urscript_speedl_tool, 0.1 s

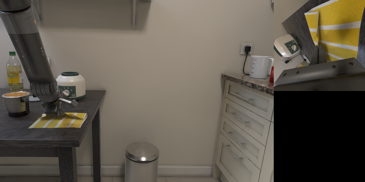R -334 303 805, -6 71 71, 6 71 -70, 2. Camera 1097, 1 23 97, 100 -3 0

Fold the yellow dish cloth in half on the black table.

speedl(in_tool([-0.001, 0.095, -0.086, 0.00, 0.00, 0.00]), a=5)
rq_move(246)
